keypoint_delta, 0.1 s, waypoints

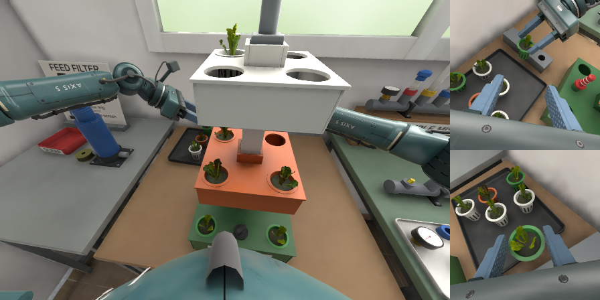R 91 344 500, -62 64 45, 59 -1 81, 52. L -76 258 443, 75 62 25, 31 0 -95, 61. Base. Head 0 42. Camera 466, 0 67 74, 100 0 0

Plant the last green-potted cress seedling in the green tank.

R566469401497499423441500438 L507566604495504554455504535 B500500500 E500495
